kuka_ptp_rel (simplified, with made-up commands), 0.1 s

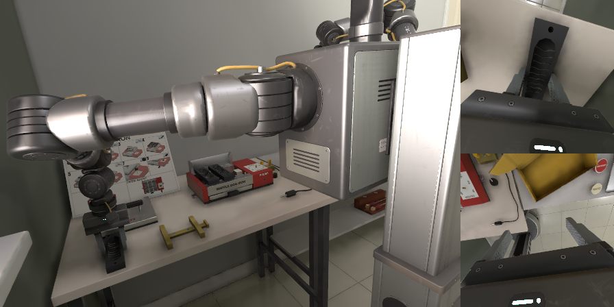R joints -39 137 52 117 -75 31 156, 450 -337 312, 0 0 -100, 0 -100 0, 110. L joints 93 70 -118 93 -65 -1 109, 431 553 16, 0 0 -100, 6 100 0, 46. Torso joints 722. Base. Camera -311 540 452, 85 -45 -27, -49 -87 -9

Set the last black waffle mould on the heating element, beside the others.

R: PTP_REL {A1 0.08, A2 0.01, A3 0.00, A4 -0.04, A5 -0.05, A6 0.09, A7 -0.05}
L: PTP_REL {A1 0.73, A2 0.14, A3 -0.18, A4 0.32, A5 -0.49, A6 0.13, A7 0.15}
L: GRIP(35.7)
